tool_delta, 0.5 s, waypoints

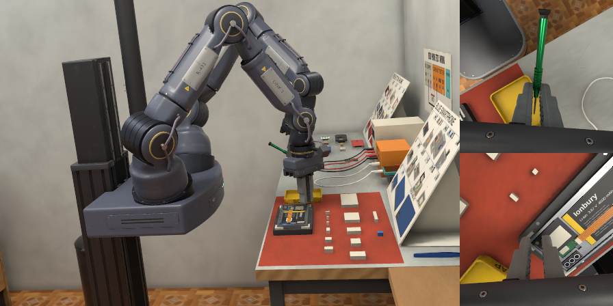R 166 462 1421, 1 100 0, -79 0 -61, 13. L 153 374 1595, -25 94 24, 69 0 72, 8. Base. Camera 1286, -2 22 98, 100 10 0

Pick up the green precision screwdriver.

R500500488500499500511 L477471481542530422492 B500500500
